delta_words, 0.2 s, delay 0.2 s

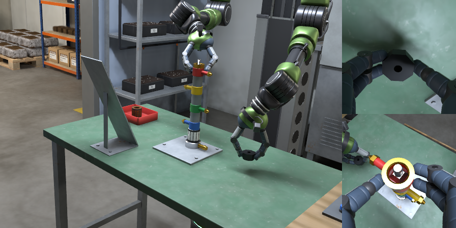R 107 273 1302, -5 72 -69, -100 -2 5, 36, tips 0 -27 145, 12 27 146, -12 26 146. L 271 503 1139, 0 100 0, -99 0 13, 32, tips 0 25 145, 12 -24 146, -12 -26 146. Base. Camera 563, 2 32 95, 100 -5 0

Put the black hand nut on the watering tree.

R left 4 up 17 away 50 cw 1 open 17t500493500i500507500m500507500 L left 27 up 102 away 27 cw 6 close 15t500488496i500509498m500512497 B500500500
